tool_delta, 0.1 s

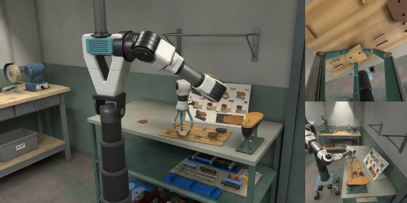R 168 669 1644, 0 100 0, 3 0 -100, 53, tips 0 -34 199, 28 16 200, -28 17 199. Base. Camera 1501, -1 27 96, 100 3 0

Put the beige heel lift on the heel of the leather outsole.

R500500500500500500480t500508499i490494497m508495498
